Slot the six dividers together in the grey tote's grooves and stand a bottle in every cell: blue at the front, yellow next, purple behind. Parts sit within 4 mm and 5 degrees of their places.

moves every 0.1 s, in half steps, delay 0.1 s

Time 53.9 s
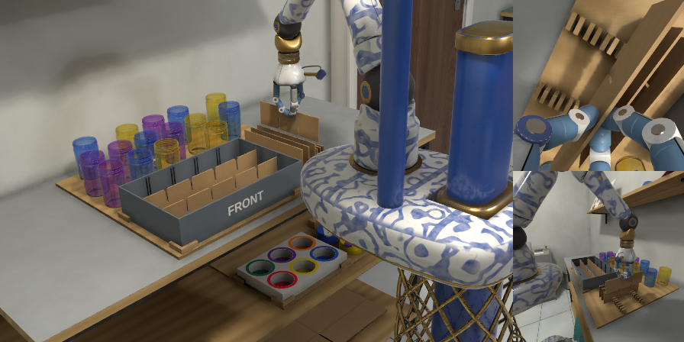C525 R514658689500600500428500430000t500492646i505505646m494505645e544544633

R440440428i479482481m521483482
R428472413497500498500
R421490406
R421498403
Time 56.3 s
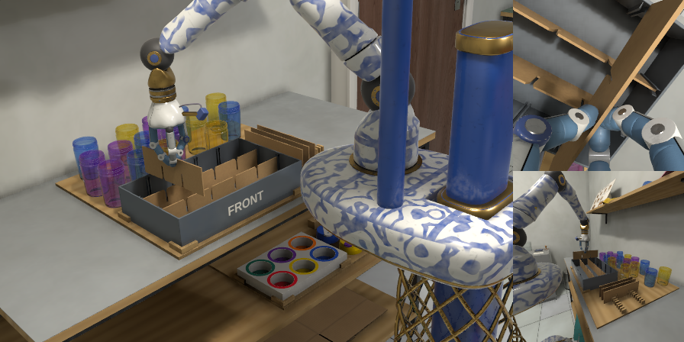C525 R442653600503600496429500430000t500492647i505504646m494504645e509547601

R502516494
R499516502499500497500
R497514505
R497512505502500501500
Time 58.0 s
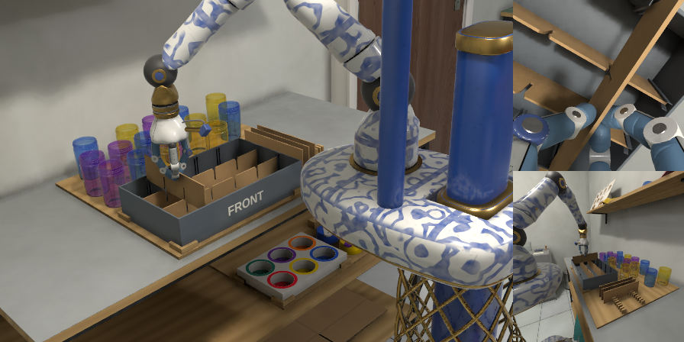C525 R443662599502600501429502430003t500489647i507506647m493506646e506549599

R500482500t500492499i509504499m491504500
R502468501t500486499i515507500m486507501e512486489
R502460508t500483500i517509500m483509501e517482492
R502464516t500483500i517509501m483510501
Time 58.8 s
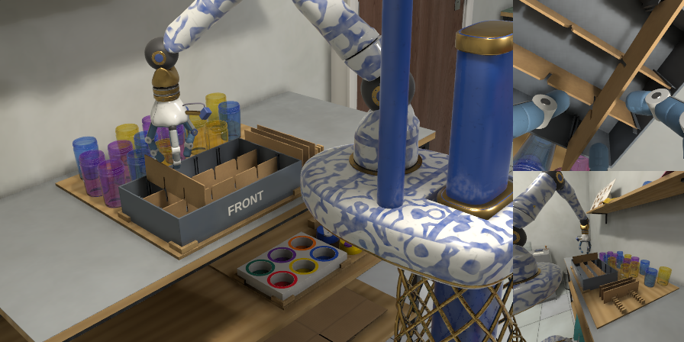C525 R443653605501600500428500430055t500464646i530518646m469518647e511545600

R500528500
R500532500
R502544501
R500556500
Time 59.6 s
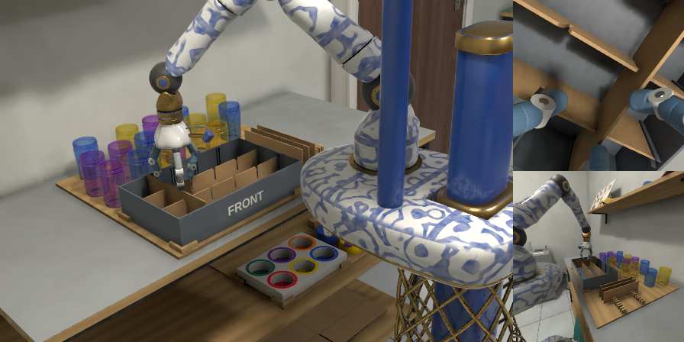C525 R443670606501600499428500430057t500463646i531518646m468519646e504553603

Rm499500500
R500506500i502500501m499499501
Rm498499501
hold
R502500501
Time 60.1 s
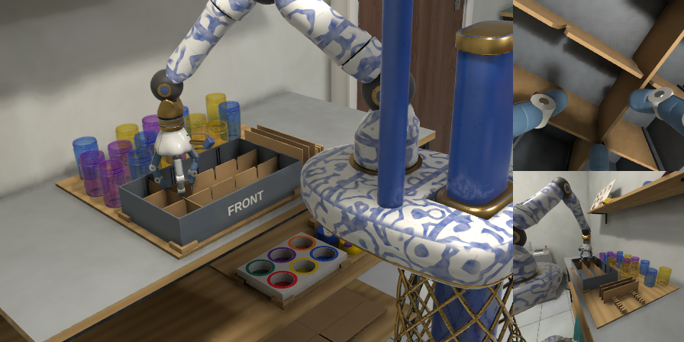C525 R443673606500600499429500430057t500463646i532518647m469518646e502554603

R504492505i502501501
R511482512t500502500i498499500m502498500
R530478535t500508500i491496499m508496499
R552482559t500511500i488494499m512494499
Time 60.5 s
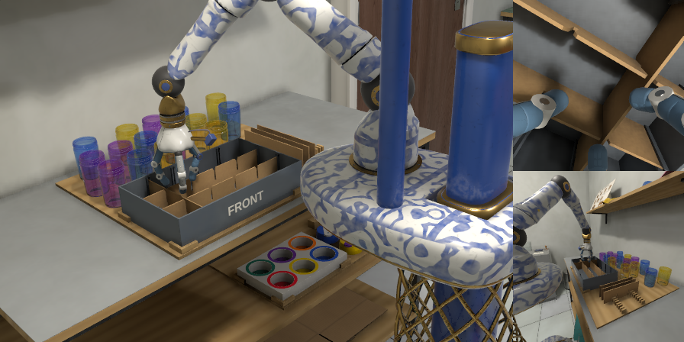C525 R445670608500600500429500430056t500464646i532518647m468517647e504553603

R569486580t500511501i489494500m511494500
R578486591t500512500i490494500m510494500
R582486596t500505499i493496498m506497498
R582488596t500502500i498499500m502499500
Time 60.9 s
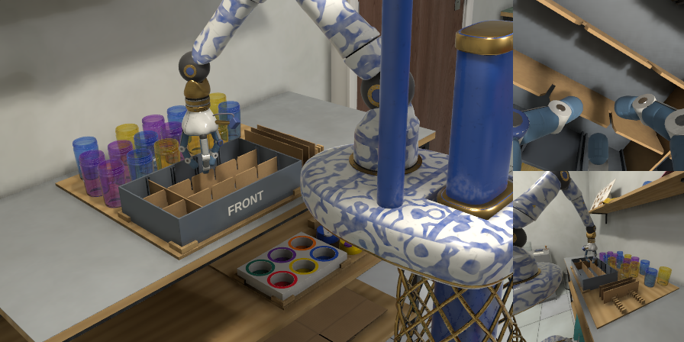C525 R460667625500600499429500430028t500478647i519511647m481511647e514547610

R582492596t500502499i497498499m503499499
R582494596t500511496i488493495m512493495
R582498596t500502500i499499500m501500500
R582500596t500503499i496497498m504498498
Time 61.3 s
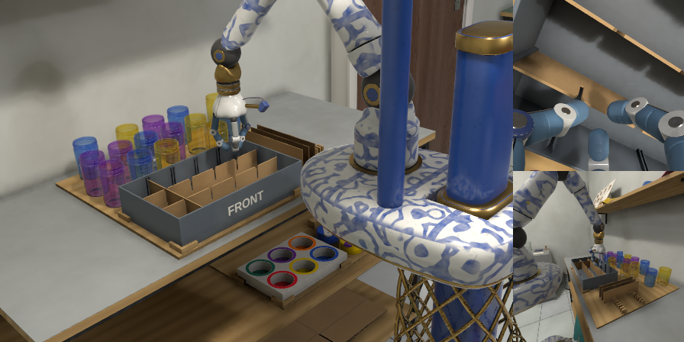C525 R477665646500600499429499430013t500485644i512507644m488507644e525543619

R582502596t500496502i505503503m495503503
R582504596
R582506596
R581506595t500499501
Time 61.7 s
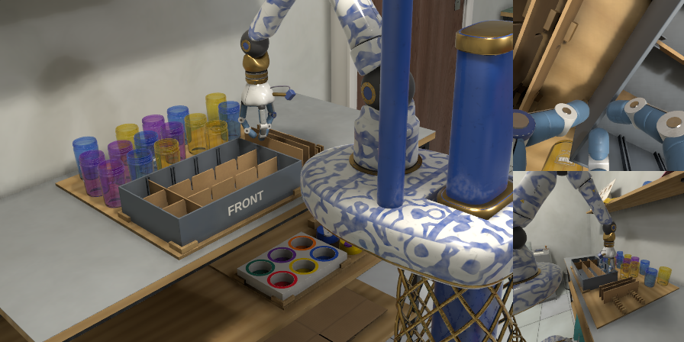C525 R495666667500600499429499430019t500482646i515509646m485509646e535544628

R575506589
R565506575
R543510551
R523514527
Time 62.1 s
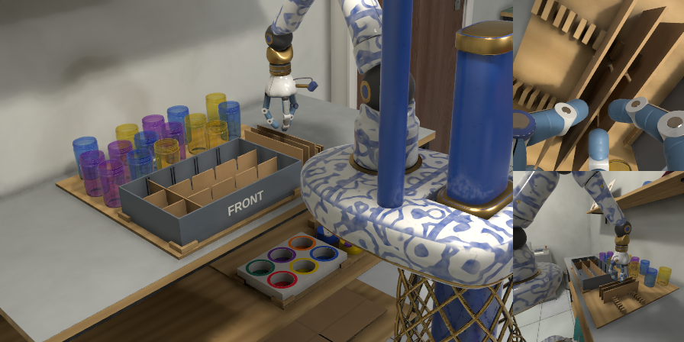C525 R510668685500600499428499430020t500481647i516509647m484509646e544548637

R508510510
hold
hold
hold
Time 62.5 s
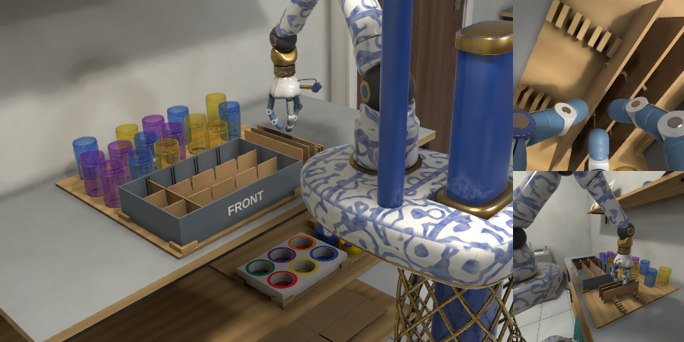C525 R511669687500600499429500430020t500481647i516509647m484509646e545550639

R501510498
R503522499
R503528499
R500528500t500503500i498499500m502499500
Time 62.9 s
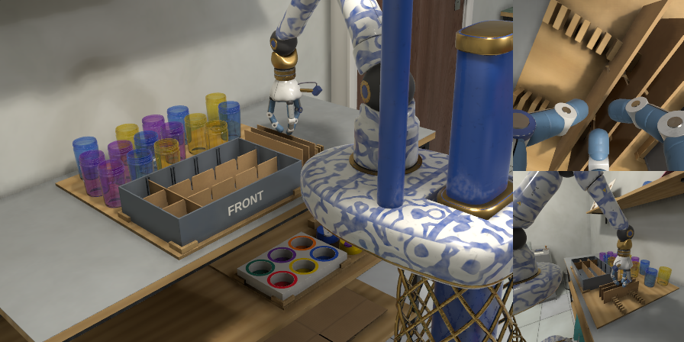C525 R512673687500600499429500430021t500481647i516509647m484509646e544551640

R501528498t500505500i496497500m504498500
R500522500t500505500
R500514500t500505500i495497500m504497500
Rt500505500i495498500m504497500
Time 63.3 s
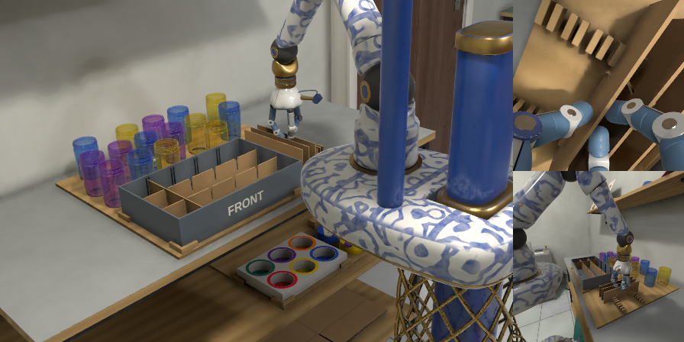C525 R512678687500600499428500430012t500486647i512507647m487508646e543554643

Rt500505500i495498500m504497500
Ri495497500m504498500
Rt500500499i495496499m500500499
Rt500505497i495496496m505497497
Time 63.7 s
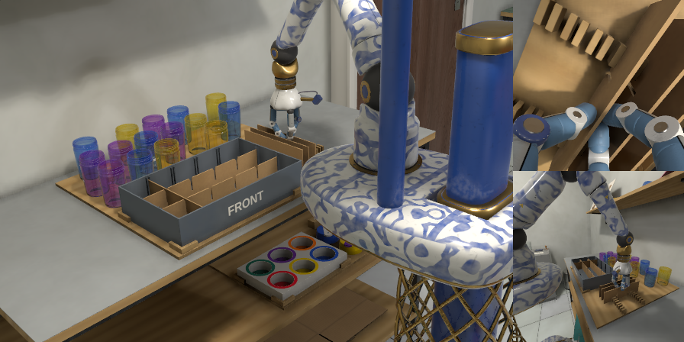C525 R512678687500600499428500430005t500489648i508506648m491506647e543554643

Rt500514493i486491490m514491491
Rt500521488i478486482m523486484
R500496500t500522487i476485480m524485482
R500484500
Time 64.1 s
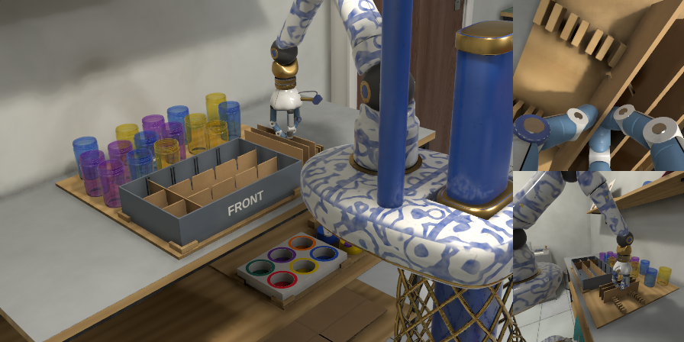C525 R512678687500600499428500430000t500491646i505505646m494505645e543554643

R500470500m522486482
R499454497
R496438495
R492416487
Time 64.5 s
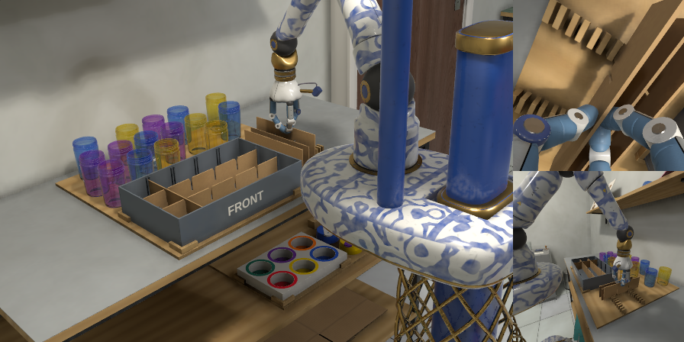C525 R512670686500600500429500430000t500491646i505505646m495505645e544551640

R483400479498502499500
R471398461
R456410444497500498500
R439440423
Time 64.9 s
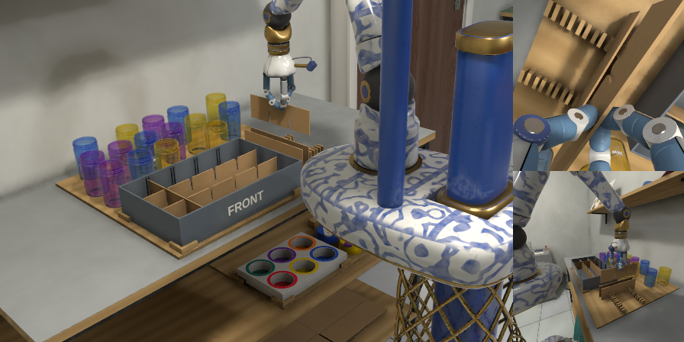C525 R507650680501600500428500431000t500491646i505505646m495505645e547541629

R429474409
R424496401
R423504400496500499500
R423510400
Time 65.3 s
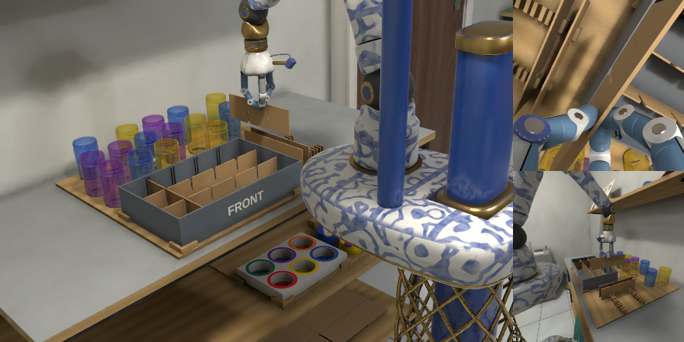C525 R492645660502600499428500430000t500491646i505505646m495505645e543536619

R422512401
R424514401498500499500
R424514401
R424514401498500499500
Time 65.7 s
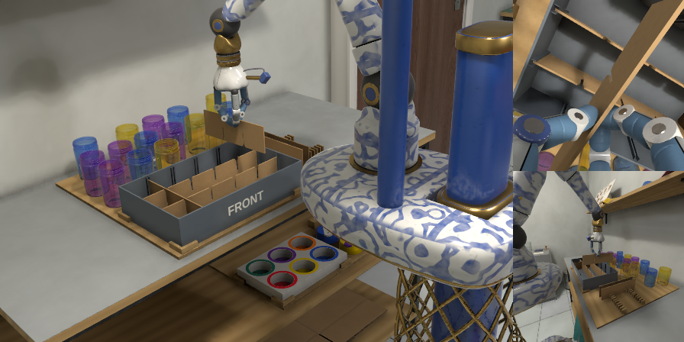C525 R476647639503600497428500431000t500491646i505505646m495505645e535536614

R425514404
R431514410497500501500
R442512422
R461514447e465514484
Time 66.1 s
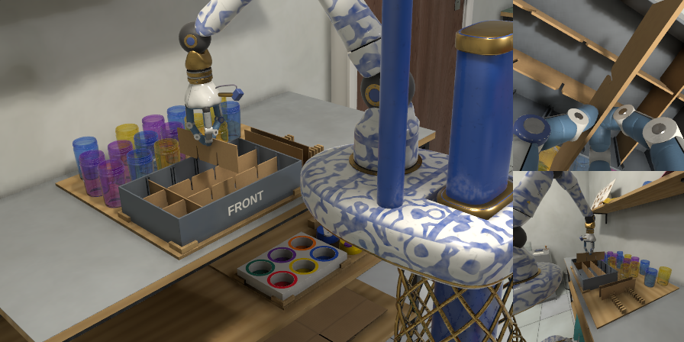C525 R460651619504600496428500431000t500491646i505505646m495505645e524539610

R479516474
R492512490
hold
hold
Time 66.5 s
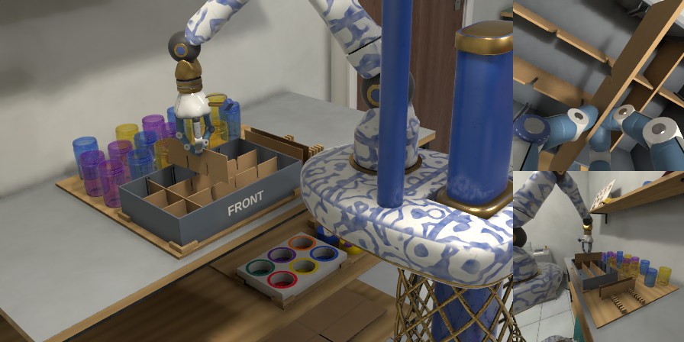C525 R456653613504600496428500431000t500491646i505505646m495505645e519542608

hold
R501506498502498497500
R503512495506498494500
R502516494505500496500
R501518498
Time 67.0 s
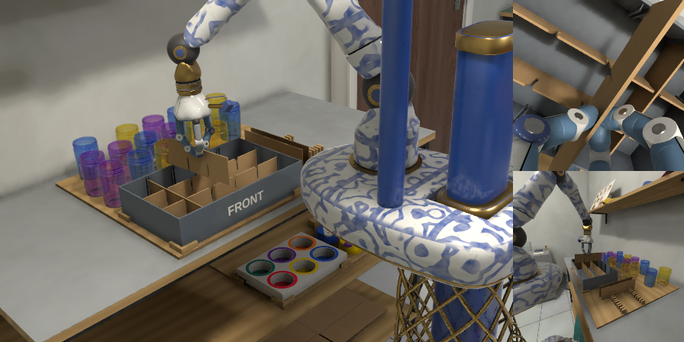C525 R457655613506600498429503430000t500491646i505505646m495505645e518542607

R498514506
R496512507502500501500
R499512502503500502500
R502514497504500505500
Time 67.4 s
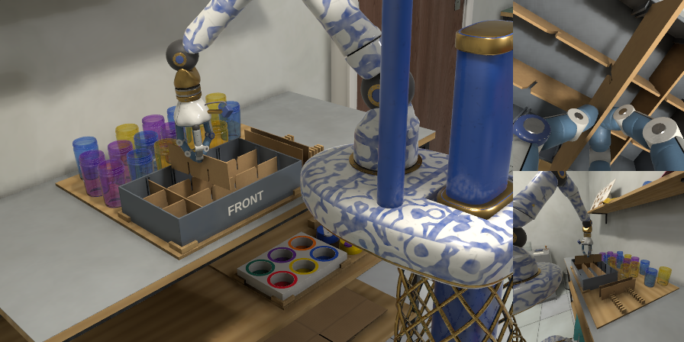C525 R456658613506600499428504430000t500492646i505505646m495505645e516544607

R502516497506500506500
R502514497506500506500
R501510498
hold
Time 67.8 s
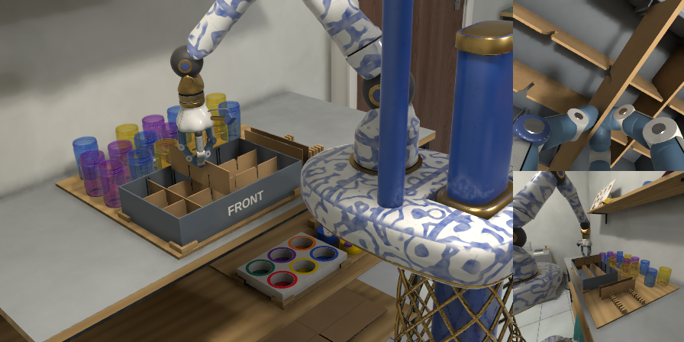C525 R457661612502600503428504430000t500492646i505505646m495505645e516543605

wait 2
R498502503t500511494i487492491m512492492
R498504503t500501500i499500500m501500500
Rt500499500i501500500m499500500
Rt500498500i501500500m498500500
